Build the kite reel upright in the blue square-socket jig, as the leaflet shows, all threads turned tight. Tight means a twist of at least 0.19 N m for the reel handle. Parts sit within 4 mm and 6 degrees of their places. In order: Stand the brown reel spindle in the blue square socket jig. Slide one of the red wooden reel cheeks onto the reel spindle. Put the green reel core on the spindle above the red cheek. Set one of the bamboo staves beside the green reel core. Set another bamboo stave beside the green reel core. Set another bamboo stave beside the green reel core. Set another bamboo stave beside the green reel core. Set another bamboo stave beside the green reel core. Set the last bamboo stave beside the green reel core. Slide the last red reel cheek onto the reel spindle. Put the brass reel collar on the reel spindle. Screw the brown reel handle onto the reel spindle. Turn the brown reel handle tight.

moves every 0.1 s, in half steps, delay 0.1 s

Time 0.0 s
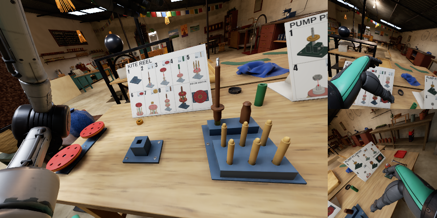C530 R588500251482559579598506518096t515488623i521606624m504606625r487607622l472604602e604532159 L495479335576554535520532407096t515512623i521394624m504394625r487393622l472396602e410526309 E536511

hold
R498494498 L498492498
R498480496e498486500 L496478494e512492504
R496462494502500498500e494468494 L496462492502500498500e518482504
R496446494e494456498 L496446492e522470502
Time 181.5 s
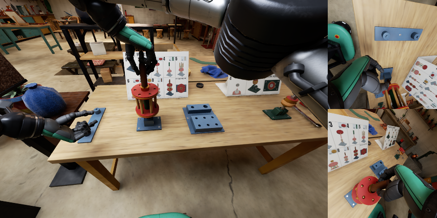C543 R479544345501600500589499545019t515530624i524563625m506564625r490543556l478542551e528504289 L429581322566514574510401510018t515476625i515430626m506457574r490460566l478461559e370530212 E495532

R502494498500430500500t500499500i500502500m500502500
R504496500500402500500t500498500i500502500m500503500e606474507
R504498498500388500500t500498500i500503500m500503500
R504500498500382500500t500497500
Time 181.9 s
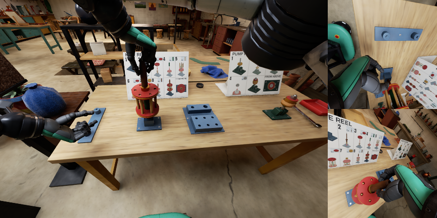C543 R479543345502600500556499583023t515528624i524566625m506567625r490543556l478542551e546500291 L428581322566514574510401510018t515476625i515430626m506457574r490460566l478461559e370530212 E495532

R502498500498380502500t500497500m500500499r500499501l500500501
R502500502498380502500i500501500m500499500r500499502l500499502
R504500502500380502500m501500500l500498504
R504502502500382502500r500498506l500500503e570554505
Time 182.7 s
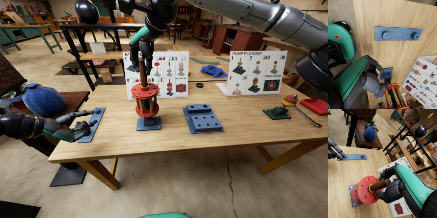C543 R479543345502600500418502557028t515525624i524568625m506569625r490541563l478540556e572516296 L428581322566514574510401510018t515476625i515430626m506457574r490460566l478461559e369530212 E495532

R498504502498382502500r500500502l501500501
R498502500498390502500r500500502e407508516
R498502498498406500500l501500501
R500500498500442500500l500499501
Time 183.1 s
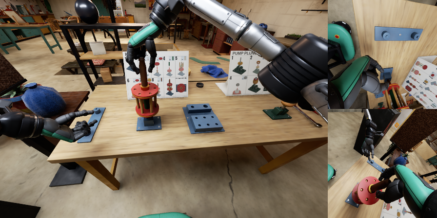C543 R479543345501600500404501472028t515525624i524568625m506569625r490541565l479540558e554522300 L428581322566514574510401510018t515476625i515430626m506457574r490460566l478461559e369530212 E495532

hold
Rl500499501
R502500500t500503500i500497500m500498500
Rt500505500i500495500m500496500
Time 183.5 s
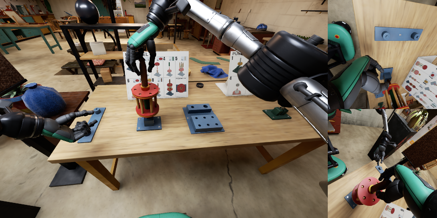C543 R479543345501600500410501456028t515525624i524568625m506569625r490541566l478539559e550522300 L429581322566514574510401510018t515476625i515430626m506457574r490460566l478461559e370530212 E495532

Rt500505500i500495500m500496500
Rt500501500i500499500m500498500
Rt501510498i499496499m500496499r500500499l500500499
Rt502521493i498490497m500491497r500500497l501500497
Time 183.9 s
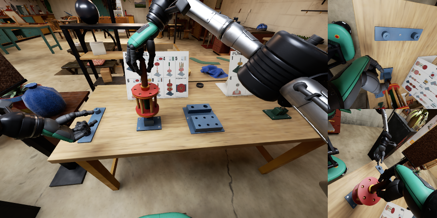C543 R479543345501600500410501456020t515530624i524564625m506565625r490541566l478539559e550521300 L429581322566514574510401510018t515476625i515430626m506457574r490460566l478461559e370530212 E495532

R500500500500506500500t503528489i498487495m500487494
R500498500500534500500t503523491i498489496m500489495r500500497l501501497
R502498500500570500500t501516495i499491498m500490497r500500497l501501497e584498494
R504498500500598500500t501514496i499493498m499491497r500500497
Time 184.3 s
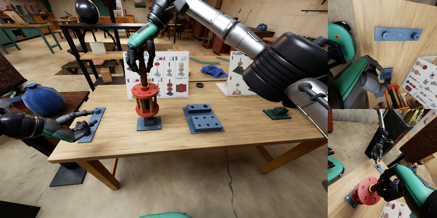C543 R479544346502600500403502478017t515532624i524562625m507565625r490540562l479540555e558522299 L429581322566514574510401510018t515476625i515430626m506457574r490460566l478461559e370530212 E495532

R502496498500612500500i499492498r500500497l500500498
R498498496502618500500t502513496i499494498m499493497r500500497l500500498e573458469
R496498496502620500500t502511497i499495499m500494498l500500498
R498498496502620502500t502509497i499497499m500495498r499501498l500501498
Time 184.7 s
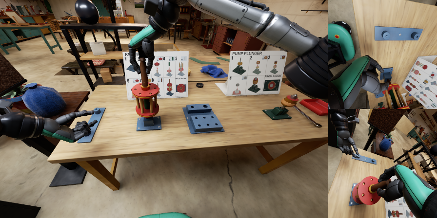C543 R479544345502600500411502545017t514531624i524562625m506565625r491540559l479540553e570518296 L428581322566514574510401510018t515476625i515430626m506457574r490460566l478461559e369530212 E495532

R498498496502620502500t502507498m500496499e475432481
R498498498502620500500t502506498i499498499
R496498500500622498500t502508498i499497499m500495498r500502499l500501500
R496498500500622498500t502511497i499495499m500493498e400454494
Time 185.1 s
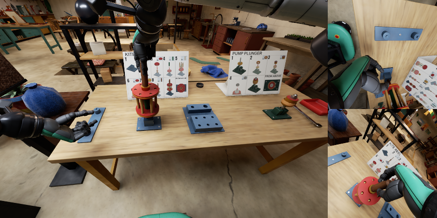C543 R479544345501600499483501599018t514531624i524562625m506565625r490542557l478541551e564503292 L428581322566514574510401510018t515476625i515430626m506457574r490460566l478461559e369530212 E495532

R498498500500622498500t502515496i499493498m500492497
R498498498502622498500t503516495m500492497
R498500498500620498500t502515496i499494498
R498500498500610498500t502513496i499495498m500493497
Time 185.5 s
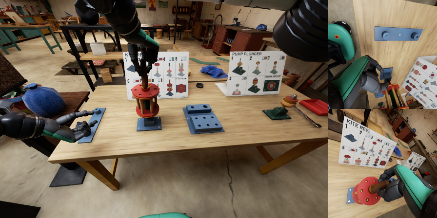C542 R479544346500600501562500578017t514531624i524562625m506565625r490543556l478542551e541500291 L429581322566514574510401510018t515476625i515430626m506457574r490460566l478461559e369530213 E495532

R500500498498594498500t502509498i499496499m500495498
R500500496498556498500t501503500i500499500m500498500
R500500496498516498500t500499500i500501500m500501500
R502500498500468498500t500499500i500501500m500501500
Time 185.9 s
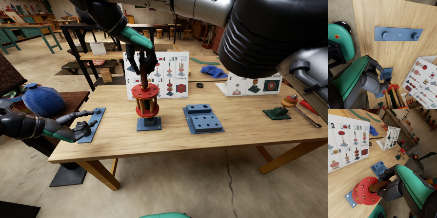C543 R479544345501600500589499546019t514530625i524562625m506566626r490543556l478542551e528505289 L429581322566514574510401510018t515476625i515430626m506457574r490460566l478461559e370530212 E495532

R502500500500430500500t500498500i500502500m500502500
R502498498500400500500t500498500i500502500m500502500
R504498498500388500500t500497500i500503500m500503500
R504498498500382500500i500503500m500501500
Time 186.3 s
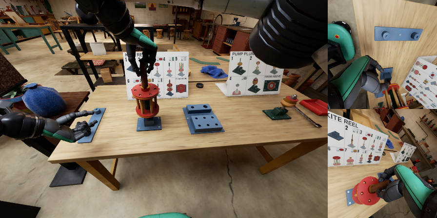C542 R479544345502600500556499583023t514528624i524565625m506568625r490543556l478542551e540502291 L428581322566514574510401510018t515476625i515430626m506457574r490460566l478461559e369530212 E495532

R502498500500380502500i500503500r500499502l500499501
R502498500498380502500t500499500r500499504l500499503
R504500502500380502500r500499504l500499504e590546502
R504500502500380502500r500499504
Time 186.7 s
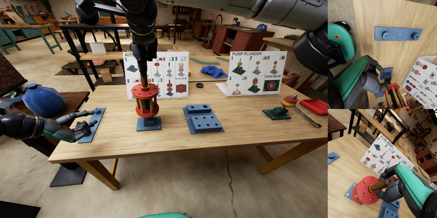C543 R479544345502600500467501594027t514526624i524568625m506569625r490542560l478540554e567508294 L428581322566514574510401510018t515476625i515430626m506457574r490460566l478461559e369530212 E495532

R502500502500380502500r500499505l500500503
R502498504498380502500i499501500r500498503e513556515
R502500504498380502500t501499500r500500502
R500500504498380502500r500500502l500500501
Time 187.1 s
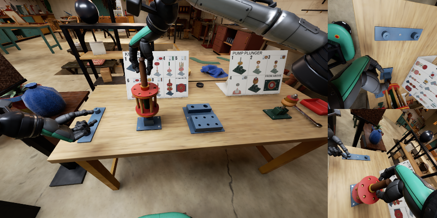C543 R480543345502600501408502539028t515525624i524569625m506569625r490540564l478540557e571519297 L428581322566514574510401510018t515476625i515430626m506457574r490460566l478461559e369530212 E495532

R500504502498382502500
R498504502498392502500l501500501e405510520
R498502500498406502500l501499502
R498500498500442500500
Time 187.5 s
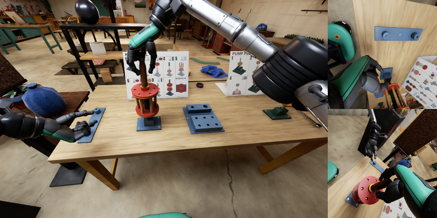C543 R480544346501600501406501465029t515525624i523569625m506569625r490540566l479540559e554522300 L429581322566514574510401510018t515476625i515430626m506457574r490460566l478461559e369530212 E495532

R500500496500476500500
hold
Rt500503500i500498500m500497500
R500500500t500505500i500495500m500495500
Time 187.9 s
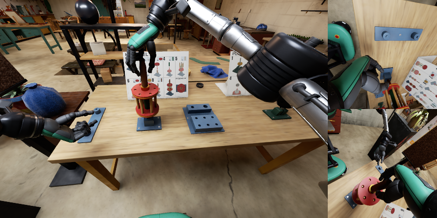C543 R480544346501600501410501456028t515525624i523569625m506568625r490540566l479539560e550522300 L428581322566514574510401510018t515476625i515430626m506457574r490460566l478461559e369530212 E495532

Rt500505500m500495500
Rt500501500i501500500m500499500
Rt501515496i499494498m500493497r500500498l500500499
Rt502525490i498489496m499488494r500500497l500500497
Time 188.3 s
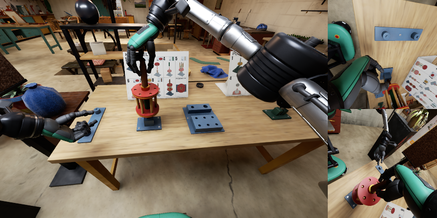C543 R479544345501600501410501456019t516530624i524564625m506565625r490540566l479539559e550522300 L428581322566514574510401510018t515476625i515430626m506457574r490460566l478461559e370530212 E495532

R500498500500506500500t501517494i499493498m500491496r500500497l501500497
R500498500500536500500t501517494i499493498m500490496r500500497e548498498
R502496500500570500500i499492498m500489496r500500497l501501498
R504496498500598500500t501518494r500500497l500500498
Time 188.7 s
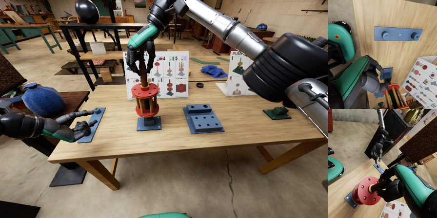C543 R479544345502600500405502470017t515532624i523563625m506564625r490540562l479540556e553522300 L429581322566514574510401510018t515476625i515430626m506457574r490460566l478461559e370530212 E495532

R502496498500612500500t502521492i499491497m499488495r500500497l500500498e589474476
R500496496502620500500t502522492m499487495r500500497l500500498
R498496496502620502500t502523492i499489497m499486495l500501498
R496496496502620502500i499490497r500501498l500501498
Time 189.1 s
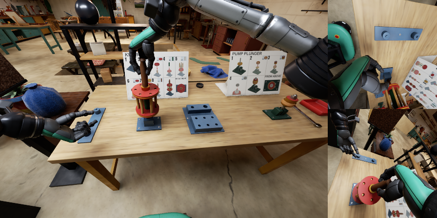C543 R479545345502600500416502554016t515531624i524562624m506564625r490540558l479540553e572515295 L428581322566514574510401510018t515476625i515430626m506457574r490460566l478461559e369530212 E495532

R498496498502620500500t502521493i498491498m500488495l500501498e475432481
R498496498502622500500t502518494i498494498m500490496
R498496498502622500500t501514496i499495499m500492497r499501499l500501499e421438489
R496498498500622498500t501511497i499496499m500493497
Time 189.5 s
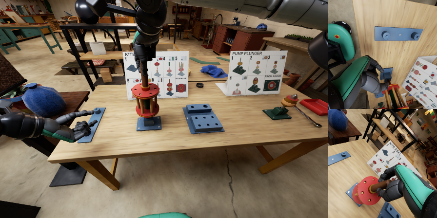C543 R479544345500600500484501599017t515531624i523562625m505564625r490541557l478541551e564503292 L428581322566514574510401510018t515476625i515430626m506457574r490460566l478461559e369530212 E495532

R496498500500622498500t501510497i499497499m501494497r500501499
R498498500500620498500t501508498i499498499m501495498r500502499e376484495
R498498500502618498500t501507498e376508497
R500498498500610496500t501510497m500493497
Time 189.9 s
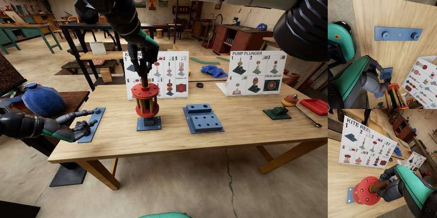C543 R479544345500600500553500585018t515531624i523563625m506565625r490543556l478542551e548499291 L429581322566514574510401510018t515476625i515430626m506457574r490460566l478461559e370530212 E495532

R500500496500594498500t501512497i500496499m499492497
R500500496500558498500t501514496i499495499m499491497
R500498498500524498500t502515495i499494498m499490496
Rt501509497i499497499m500493497
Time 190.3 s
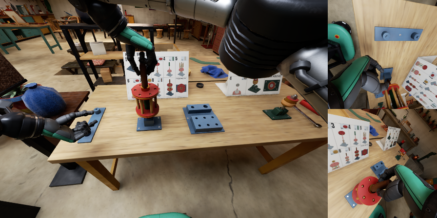C543 R479544345501600500590499544017t515531624i523563625m506564625r490543556l478542551e528505289 L429581322566514574510401510018t515476625i515430626m506457574r490460566l478461559e370530212 E495532

hold
hold
R500500498t500505499i500498500m500497499
R500502498500492502500t500501500i501500500m499500500
R500502498498462502500t500499500i500501500m500501500
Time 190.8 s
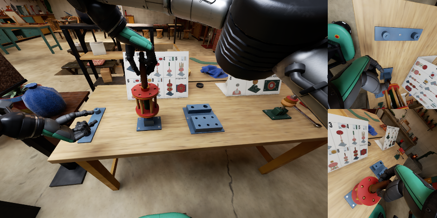C543 R479544345502600500590498544019t515530624i524563625m506564625r490543556l478542551e528505289 L429581322566514574510401510018t515476625i515430626m506457574r490460566l478461559e370530212 E495532

R500500500500430500500t500499500i500502500m500502500
R502498500500402500500t500498500i499502500m500502500
R504498500500388502500t500498500i500503500m500503500
R504498500500382502500t500498500
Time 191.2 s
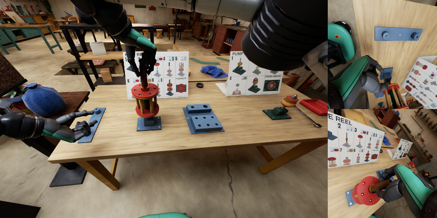C543 R479545345502600500564499577022t515528624i524565625m506566625r490543556l478542551e540502292 L429581322566514574510401510018t515476625i515430626m506457574r490460566l478461559e370530212 E495532

R504498500500382502500t500498500r500499502l500499501
R502498500500380502500r500498503l500498503e604534501
R502500502500380502500r500498503l501499504
R502500502500380502500t500499500r500498503l501499504
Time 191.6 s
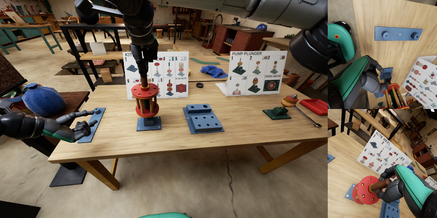C543 R479545345502600500487501599027t515526624i524567625m506569625r490542558l478541552e563506294 L428581322566514574510401510018t515476625i515430626m506457574r490460566l478461559e369530212 E495532

R504500502500382502500i500501500r500499503l501499504e546560508
R504500504500382502500r500499503
R502500504500380502500l500499502
R500502504498380502500r500500502l500500502
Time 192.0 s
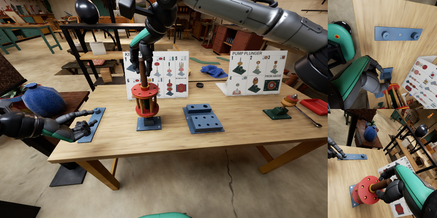C543 R479544345502600501412501548028t515525624i524568625m506569625r490540562l479539557e571520297 L428581322566514574510401510018t515476625i515430626m506457574r490460566l478461559e369530212 E495532

R500502502498382502500r500500502e421528527
R498502500498390502500r500500502
R498502498498406502500r500500502e398490510
R498502498498442500500m501500500
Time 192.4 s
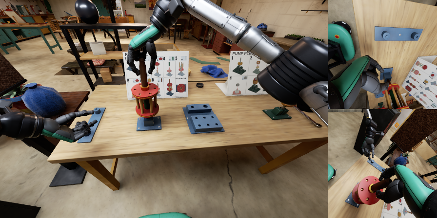C543 R480544346501600501402501480028t515525624i524568625m506569625r490540564l479539559e559524300 L428581322566514574510401510018t515476625i515430626m506457574r490460566l478461559e369530212 E495532

Rr500501501l500500501
hold
R502500500500500500500t500502500i500498500m500497500
Rt500504500i500496500m500495500
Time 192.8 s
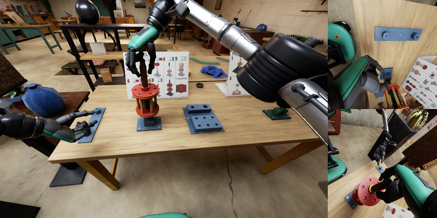C542 R479545346501600500410501456028t515525624i524568625m507569625r490540566l478539560e550522300 L428581322566514574510401510018t515476625i515430626m506457574r490460566l478461559e369530213 E495532

Rt500504500m500495500
Rt500504500i500496500
Rt501515496i499494498m499492497r500500499l501500499
Rt503527490i498489496m499487494r500500497l501500497
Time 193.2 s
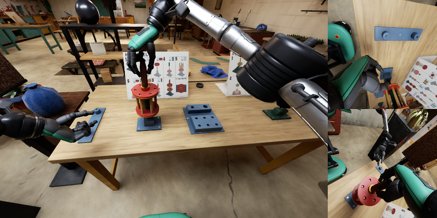C543 R479545346501600500410501456021t515528624i524564625m507565626r490540566l478539560e550522300 L429581322566514574510401510018t515476625i515430626m506457574r490460566l478461559e370530213 E495532

R502500500500506500500t502524491
R502498500502536500500t502521493r500500497l501500497
R502498500502570498500t502519494i499491498r500500497
R502496498500598500500r500500497l500500498e601488484
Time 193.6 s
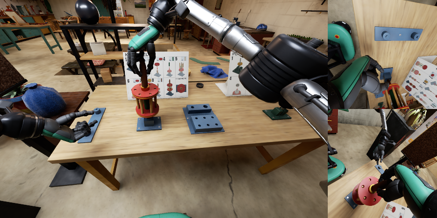C543 R479545346501600500405501470017t515531624i523563624m506564625r490540562l479539556e558523300 L429581322566514574510401510018t515476625i515430626m506457574r490460566l478461559e370530212 E495532

R502496498500612500500i499492498m500488496r500500497l500500498
R500496496500618502500t502519494m500489496r500500497l500500498
R498496496502616502500t501515495i499494498m499491497l500501498
R496498496502618500500t501512496i499496499m499492497r500501498l500501498e509436476
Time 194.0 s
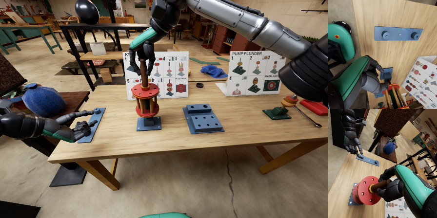C543 R479545345501600500410501544017t515531624i524562625m507564626r490540559l479540554e572516295 L428581322566514574510401510018t515476625i515430626m506457574r490460566l478461559e369530212 E495532

R496498498500620500500t501510497i499497499m500493497l500501498
R496498498500620500500t501509497e445430486
R498498500502620500500t501511497r499501499l500501499
R498498498502620498500t501513496i500496499
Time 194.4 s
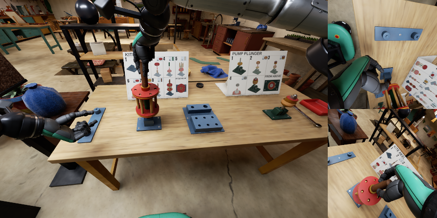C543 R479545345500600499471501596018t515530624i523562625m507563625r491541557l479541552e565503292 L428581322566514574510401510018t515476625i515430626m506457574r490460566l478461559e369530212 E495532

R498498498500622498500t502515496m499492497r499501499e388468497
R498498498500622498500i499495499m499491497r500502499
R498498500500620496500
R498498498498610496500e382534501
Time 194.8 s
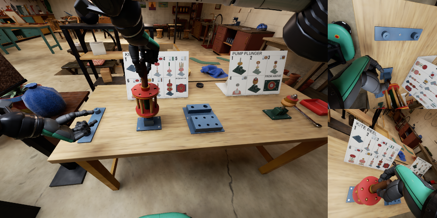C543 R479545345500600500543500590017t515530624i524562625m506564625r490542556l478542551e549500291 L428581322566514574510401510018t515476625i515430626m506457574r490460566l478461559e369530212 E495532

R498500498498596498500t501511497i500496499m500493497
R500500498500562498500t500504499i500499500m500497499e428522491
R500500496500522498500t500499500i500501500m500501500
R502500496500472500500t500499500i500502500m500501500e530494509
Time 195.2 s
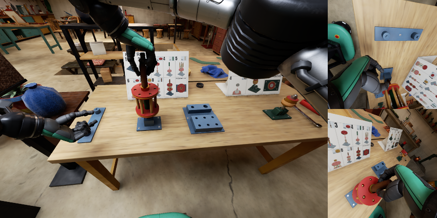C543 R479545345501600500589499545019t514529624i524563625m506564626r490543556l478542551e528505289 L429581322566514574510401510018t515476625i515430626m506457574r490460566l478461559e370530212 E495532

R502498498500432500500t500499500i500502500m500502500
R502498500500404500500t500498500i500502500m500502500e604476507
R502498500500390500500t500497500i500503500m500504500
R502498500500382500500r500499501l500499501
